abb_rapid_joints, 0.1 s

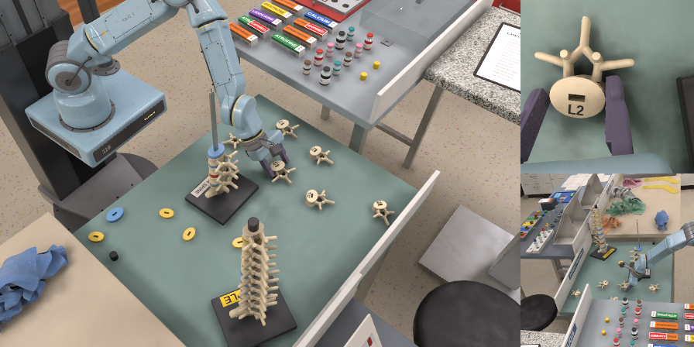R joints -46 52 -45 106 99 21 104, 661 132 17, 59 -3 -81, -4 -100 0, 55. Torso joints 386. Base. Camera 1070 -514 967, -35 51 -78, 81 59 2
MoveAbsJ [-45.8,52.3,-44.8,105.6,98.6,21.3,103.6], vmax, fine, tool0;
g_MoveTo 54.6;
Set_torso [385.7];
Set_base [0.0,0.0,0.0];

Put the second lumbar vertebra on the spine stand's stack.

g_MoveTo 14.6;
Set_base [-0.1,-0.1,0.0];
